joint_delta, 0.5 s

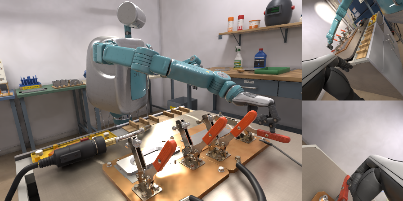R joints 93 27 -108 48 30 -45 91, 783 -366 871, 37 -21 -91, 79 -44 42, 0, tips 21 44 80, 17 50 125, 6 43 74. L joints 21 55 -3 111 98 -81 -53, 424 284 875, 4 -17 -98, -24 96 -18, 96, tips 15 12 123, 21 -106 124, 4 -106 125. Torso joints 239. Base. Camera 670 -1003 1119, -40 88 -24, 92 40 -6

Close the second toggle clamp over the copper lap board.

R627654499791528358477500t500500500i500499500m500500500 L499500499500499501500500 T501 B500500500
